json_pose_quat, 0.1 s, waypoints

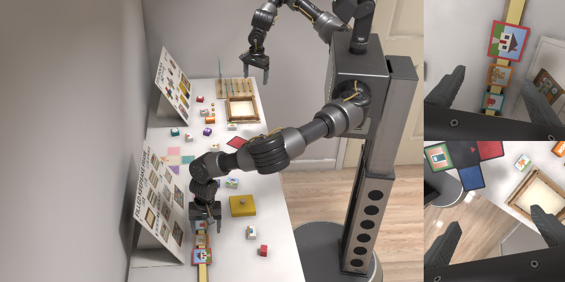R 440 -260 312, 0 0 -100, 88 -48 0, 95. L 528 513 120, -1 0 -100, 98 19 -1, 77. Base. Camera 287 1554 1321, 16 -78 -60, -98 -18 -2
{"right": {"position": [0.440, -0.260, 0.312], "rotation": [0.001, -0.859, -0.511, -0.001], "gripper": 0.095}, "left": {"position": [0.528, 0.513, 0.120], "rotation": [0.002, -0.635, -0.772, 0.004], "gripper": 0.077}, "base": [0.000, 0.000, 0.000]}

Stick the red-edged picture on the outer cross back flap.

{"right": {"rotation": [0.000, -0.857, -0.515, 0.000]}, "left": {"position": [0.541, 0.544, 0.098], "rotation": [-0.001, -0.624, -0.782, 0.002]}}
